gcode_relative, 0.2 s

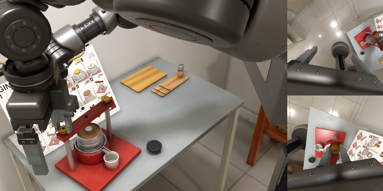R 647 -66 218, 0 0 -100, 97 -24 0, 29. L 547 283 518, 0 0 -100, 0 -100 0, 110. Base. Camera 375 672 909, 2 -79 -61, -100 -1 -2

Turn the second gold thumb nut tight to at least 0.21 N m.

T1 G91 G1 X0.0 Y0.0 Z0.0 A0.0 B0.0 C-23.8 S18.2
